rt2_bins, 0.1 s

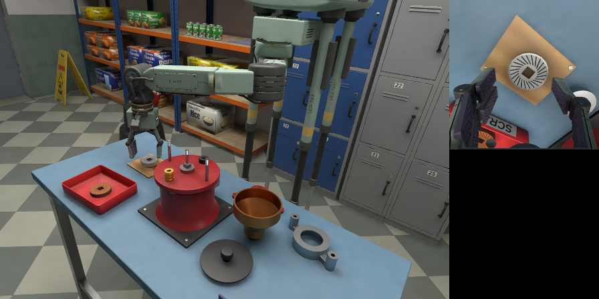R 694 -161 58, 1 0 -100, -60 80 -1, 73. Camera 1177 531 512, -70 -54 -47, -63 78 5

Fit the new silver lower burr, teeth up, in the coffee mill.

0 127 128 128 128 128 128 101
